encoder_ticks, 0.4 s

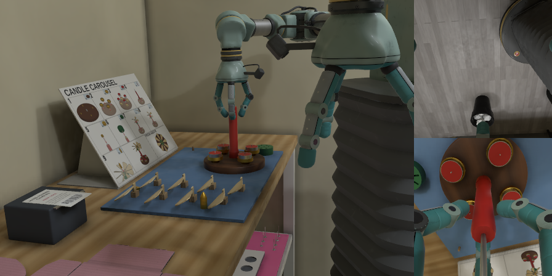R joints 81 88 -80 119 -126 110 161, 339 -464 164, 0 0 -100, 97 25 0, 34, tips 0 -25 147, 22 13 146, -22 13 146. L joints 92 64 -72 132 -123 131 -67, 348 289 255, 0 0 -100, 0 -100 0, 142, tips 0 82 147, 71 -41 147, -71 -41 147. Torso joints 427. Base. Camera 590 781 389, -13 -96 -23, -99 15 -4
2964,3049,1135,3403,615,3301,3879,34,0,-25,147,22,13,146,-22,13,146,3094,2774,1232,3552,645,3539,1281,142,0,82,147,71,-41,147,-71,-41,147,427,0,0,2048

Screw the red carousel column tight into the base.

2956,3049,1148,3403,614,3307,3294,35,0,-25,147,22,13,146,-22,12,146,3094,2774,1232,3552,645,3539,1281,142,0,82,147,71,-41,147,-71,-41,147,427,0,0,2048
